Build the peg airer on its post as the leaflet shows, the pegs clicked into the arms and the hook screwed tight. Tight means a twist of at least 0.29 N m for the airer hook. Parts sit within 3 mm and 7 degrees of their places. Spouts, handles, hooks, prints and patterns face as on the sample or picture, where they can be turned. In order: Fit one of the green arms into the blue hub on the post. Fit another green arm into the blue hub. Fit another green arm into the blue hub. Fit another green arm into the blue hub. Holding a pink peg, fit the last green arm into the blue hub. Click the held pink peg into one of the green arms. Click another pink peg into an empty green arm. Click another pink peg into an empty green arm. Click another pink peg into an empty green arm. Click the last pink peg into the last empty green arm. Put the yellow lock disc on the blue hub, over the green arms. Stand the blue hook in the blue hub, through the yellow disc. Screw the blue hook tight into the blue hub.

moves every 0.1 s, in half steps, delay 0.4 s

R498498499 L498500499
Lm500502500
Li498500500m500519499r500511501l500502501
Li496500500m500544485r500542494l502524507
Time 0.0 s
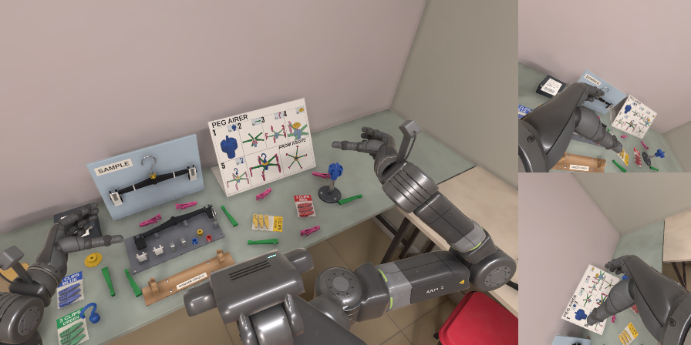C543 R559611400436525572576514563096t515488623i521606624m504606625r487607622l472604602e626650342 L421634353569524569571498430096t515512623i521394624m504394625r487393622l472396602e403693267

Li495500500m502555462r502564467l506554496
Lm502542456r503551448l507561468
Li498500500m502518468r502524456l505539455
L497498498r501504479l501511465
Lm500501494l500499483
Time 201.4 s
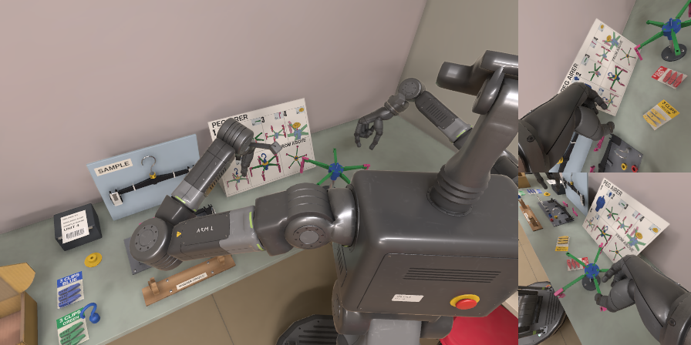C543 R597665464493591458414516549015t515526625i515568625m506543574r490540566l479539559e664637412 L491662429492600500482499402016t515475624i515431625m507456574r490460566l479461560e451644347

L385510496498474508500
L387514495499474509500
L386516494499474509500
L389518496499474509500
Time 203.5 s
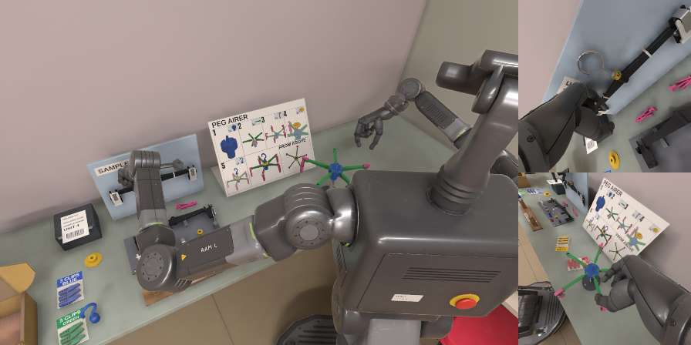C543 R597665464493591458414516549015t515526625i515568625m506543574r490540566l479539559e664637412 L405686424473595485548500412016t515475624i515431625m507456574r490460566l479461560e455653337

L533552436517508480500
L529578438516508477500
L515590458515506479500
L487590502509500480500
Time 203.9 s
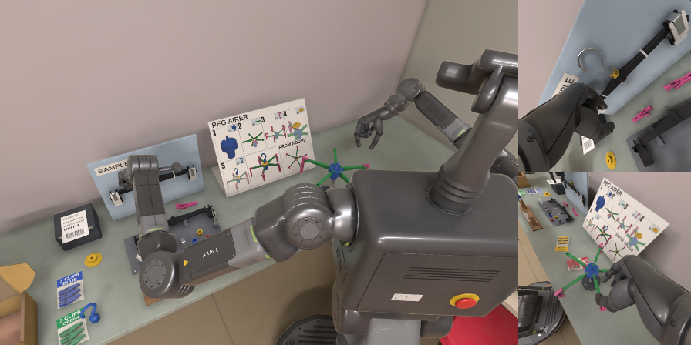C543 R597665464493591458414516549015t515526625i515568625m506543574r490540566l479539559e664637412 L406686422476596488547501411016t515475624i515431625m507456574r490460566l479461560e456655335

L466576543504496481500
L457552563498494487500
L464534553497492494500
L481516533498494496500
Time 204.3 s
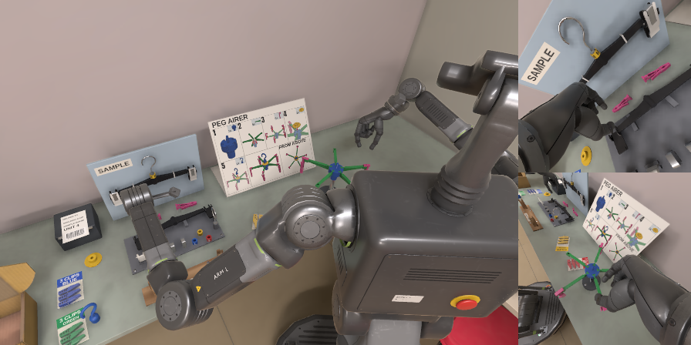C543 R597665464493591458414516549015t515526625i515568625m506543574r490540566l479539559e664637412 L411703412491600501542505410017t515475624i515431625m507456574r490460566l479461560e465665324

L495502513
L500496500
L501496498
hold
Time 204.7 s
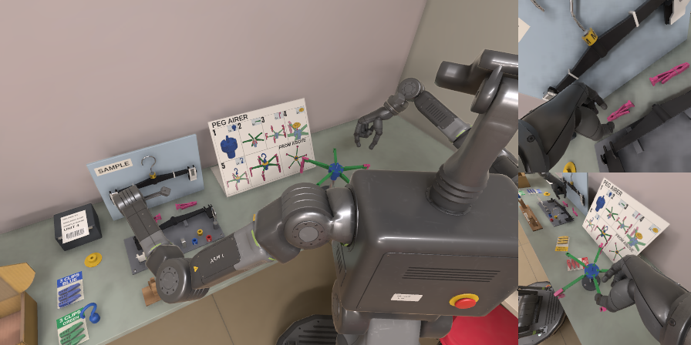C543 R597665464493591458414516549015t515526625i515568625m506543574r490540566l479539559e664637412 L404713422499600500546500411017t515475624i515431625m507456574r490460566l479461560e463664337

hold
hold
L501504498
L502514497
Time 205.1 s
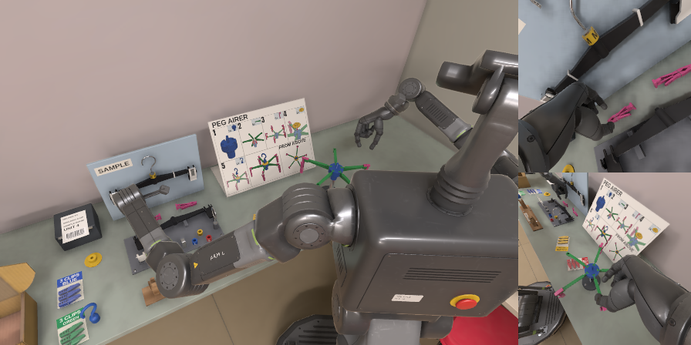C543 R597665464493591458414516549015t515526625i515568625m506543574r490540566l479539559e664637412 L404714423500600500547500412017t515475624i515431625m507456574r490460566l479461560e462664340

L504522498
L503520499
L503520499
L501520498
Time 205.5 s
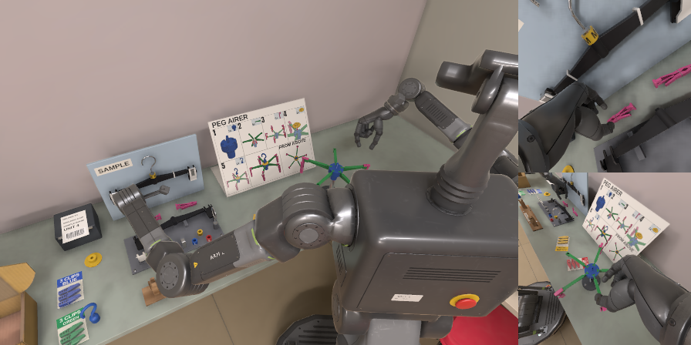C543 R597665464493591458414516549015t515526625i515568625m506543574r490540566l479539559e664637412 L404715423500600500547500412017t515475624i515431625m507456574r490460566l479461560e462664340

L501520498
L501516498
L503510499
L503504499
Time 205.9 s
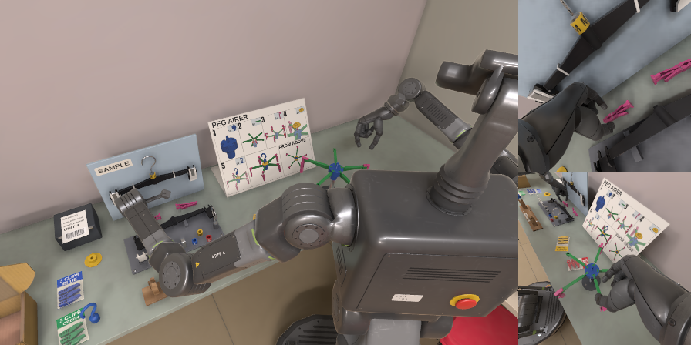C543 R597665464493591458414516549015t515526625i515568625m506543574r490540566l479539559e664637412 L404719423500600500547500412017t515475624i515431625m507456574r490460566l479461560e463665341

hold
hold
Lt500497500i500502500
Lt500495500i500504500
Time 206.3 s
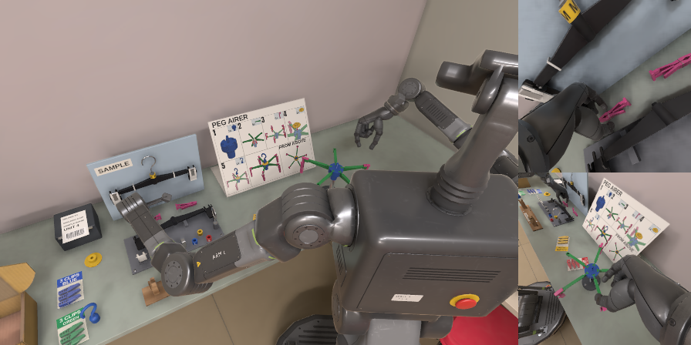C543 R597665464493591458414516549015t515526625i515568625m506543574r490540566l479539559e664637412 L404723423500600500547500412016t515475624i515432625m507456574r490460566l479461560e464666342

hold
Lt500496500i500505500
Lt500496500i500505500
Li501506500
Lt500496500i501506500
Lt500496500i501507500
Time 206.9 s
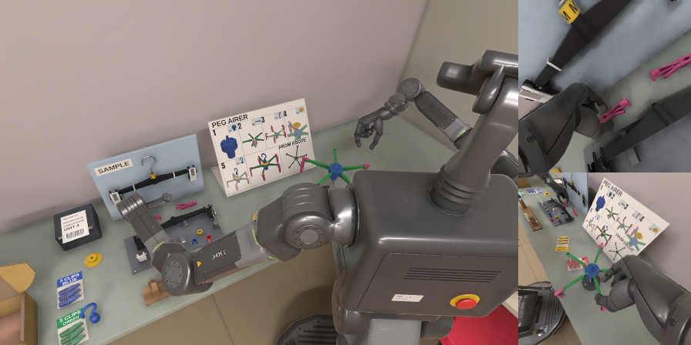C543 R597665464493591458414516549015t515526625i515568625m506543574r490540566l479539559e664637412 L404722423500600500547500412012t515471624i515433625m507456574r490460566l479461560e464666342

Lt500496500i501507499
Lt500500499i500504499
Lt501495498i501507497m500500499r500500499l500500499
Lt501491497i502511496m500500497r500500497l500500497
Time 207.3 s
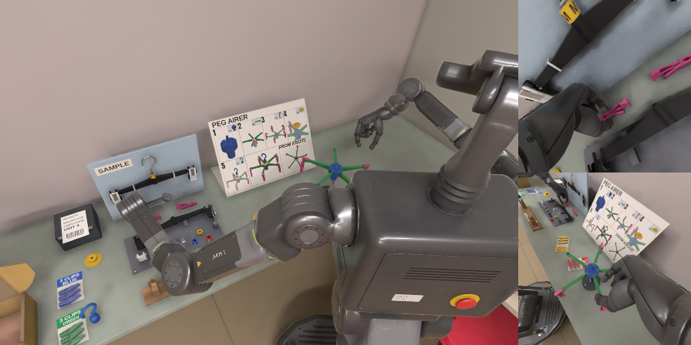C543 R597665464493591458414516549015t515526625i515568625m506543574r490540566l479539559e664637412 L404722423500600501547501412006t515467624i515438626m507456574r490460566l479461560e464666342

Lt501488497i502512496l501500497
Lm500500497r500500497
Lm500500497r500500497l501499498
L502498497m500500497l501500498
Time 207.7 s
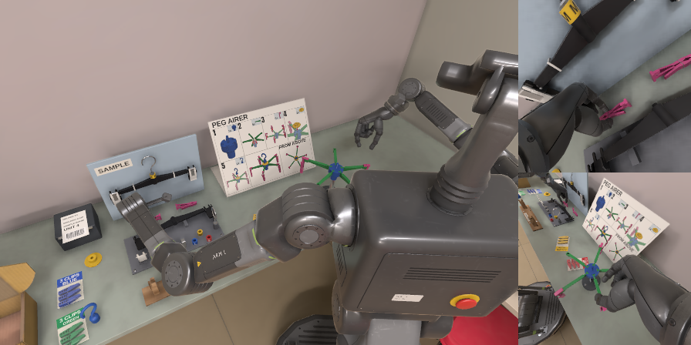C543 R597665464493591458414516549015t515526625i515568625m506543574r490540566l479539559e664637412 L404722423500600501547501412004t515467624i516440626m507456574r490460566l479461560e464666342

L502496497m500500497r500500497l500500498
L502492497m500500497r500500497l500500498
L501484498
L501474498m500500497r500499497l500499498
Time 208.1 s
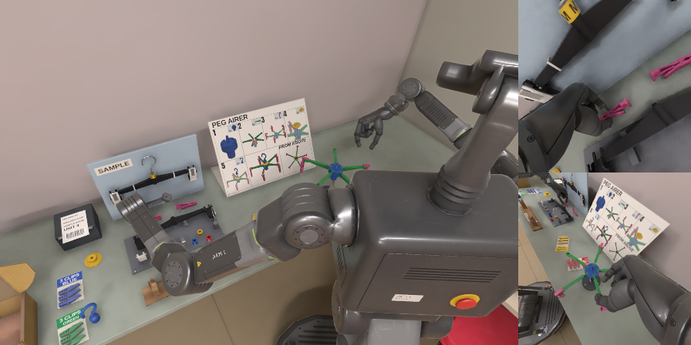C543 R597665464493591458414516549015t515526625i515568625m506543574r490540566l479539559e664637412 L404722423500600500547500412002t515466624i516441625m507456570r490460562l479460557e464666342

L503468499
L503470499m500500497l500499498
L503472499
L501480498m500499498r499499499
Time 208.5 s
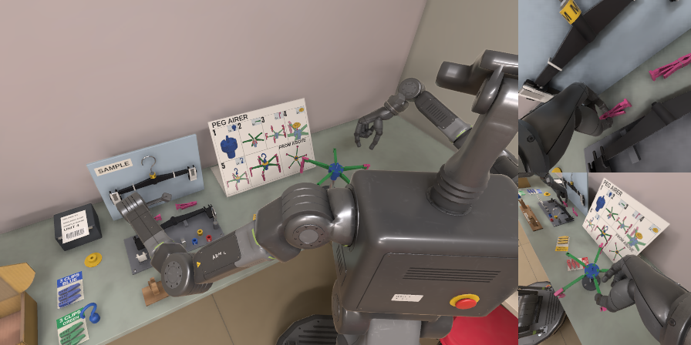C543 R597665464493591458414516549015t515526625i515568625m506543574r490540566l479539559e664637412 L404722423500600500547500412003t515466624i516441625m507456567r490460559l479460554e464666342

L501488498
hold
Lt501489496r500498499l500499499
hold
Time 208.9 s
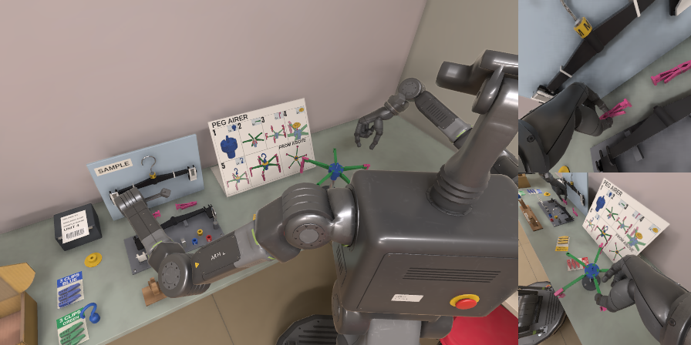C543 R597665464493591458414516549015t515526625i515568625m506543574r490540566l479539559e664637412 L404717423500600500547500412003t515466624i516441625m507456564r490459557l478459552e463665340

hold
R500494496506496501500t500496500i500504500 L505486496498508503500
R500490493514490504500 L511472493499516506500
R494488487525484505500 L526458478498526508500
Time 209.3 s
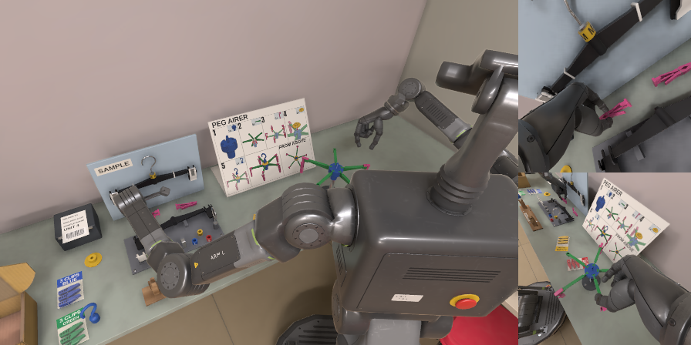C543 R597665464493591458414516549015t515526625i515568625m506543574r490540566l479539559e664637412 L404715423500600500547500412003t515466624i516441626m507455563r490457556l478458551e462664340

R487488479531480506500 L543454465496534507500
R479490469534478506500t500499500 L562454453494538506500
R473494463533478507500 L576458449494536503500
R466498459533478507500 L587464449496534500500
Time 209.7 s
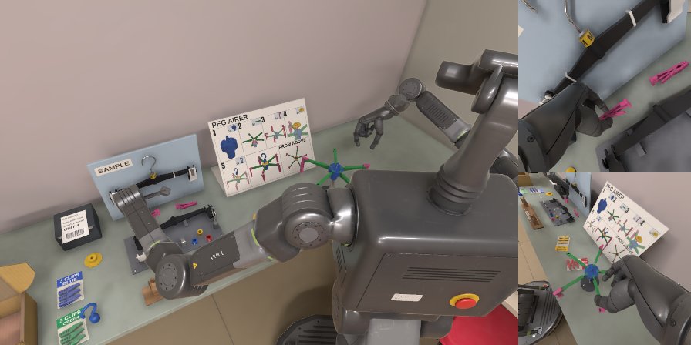C543 R596664464493593463412512546020t515523625i515571625m506544574r490540566l479539559e665638412 L405713422497600499541500409003t515466624i516441626m507455563r490457556l478458551e462664339

R462502455533478507500 L595468451495534497500
R454506448534478506500 L601472457494532494500
R451510444531478506500 L607474463494530494500
R448512442531478506500 L609476471493528492500
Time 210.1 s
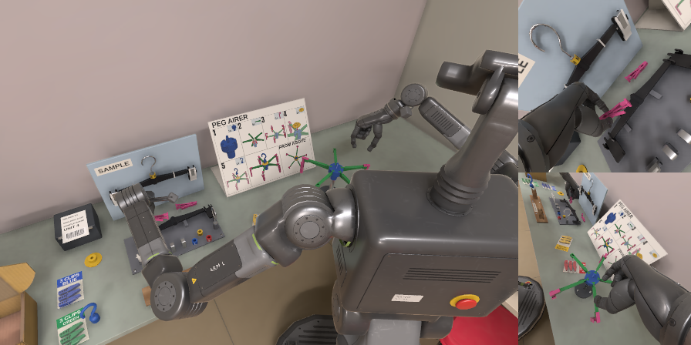C543 R592663459493598484406499534021t515522625i515572625m506544574r490540566l479539559e669641409 L417704413493600497518498402003t515466624i516441626m507455563r490457556l478458551e463662327

R445516440533478507500 L614478476492528491500
R441518438533478507500 L613480485492528491500
R438520439531478506500 L614484490493528489500
R438522439531478506500 L615486497492526486500
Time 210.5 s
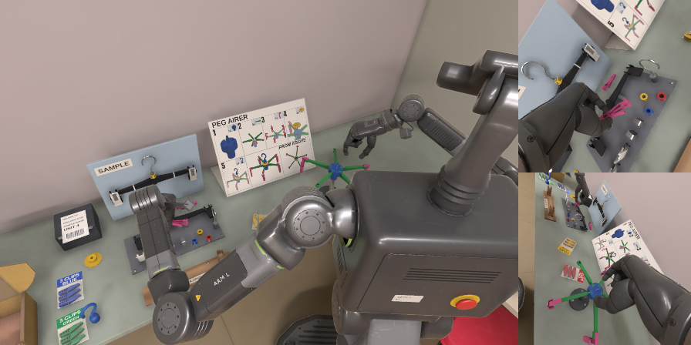C543 R583664449489599504402489518021t515522625i515572625m506544574r490540566l479539559e671647405 L436699406494600495497495400003t515466624i516441626m507455563r490457556l478458551e466663316

R438524439531478506500 L614486503492526486500
R438524439531478506500 L613486512490526485500
R438524439533478507500 L612488519491526483500
R441526443533480507500 L609490524489524482500
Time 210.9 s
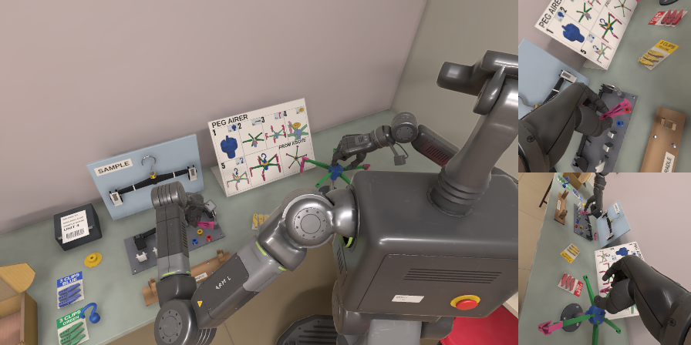C543 R572667439484596522401483502021t515522625i515572625m506544574r490540566l479539559e670653402 L456696403498600491480491402003t515466624i516441626m507455563r490457556l478458551e468662312

R440528444533478507500 L607490530490524481500
R444526449531478506500 L604490535490526481500
R445526452531478506500 L602492539490526478500
R449526457533478507500 L596494542488526477500
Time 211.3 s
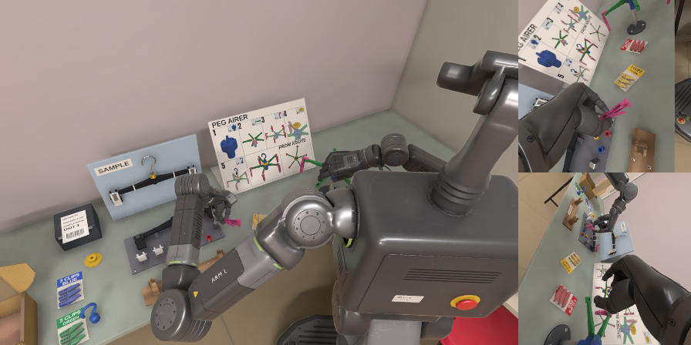C543 R558672426474587541404480481021t515522625i515572625m506544574r490540566l479539559e665660400 L480694405507599484460489409003t515466624i516441626m507455563r490457556l478458551e466662316

R451526460533478507500 L588496544486526476500
R459524467533478507500 L578496545487526474500
R462522473533478507500 L572496544487524474500
R469522482533476507500 L565496543490516481500
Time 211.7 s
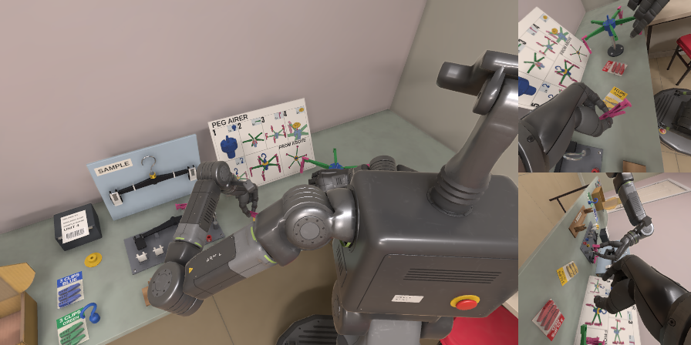C543 R548677418465577553408481466021t515522625i515572625m506544574r490540566l479539559e660667396 L498692411515596477445488417003t515466624i516441626m507455563r490457556l478458551e461661330

R475518488531478506500 L555496537
R484514495528482504500 L535498523499502497500
R489508498521486503500 L516498509
R495504501512490503500
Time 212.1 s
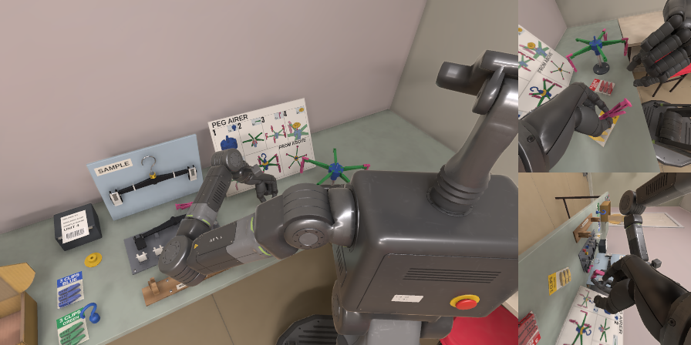C543 R537682410451560563416487447021t515522625i515572625m506544574r490540566l479539559e656671393 L516692420526589463428492431003t515466624i516441626m507455563r490457556l478458551e462663348

hold
R503500499502498501500
L503498499
hold
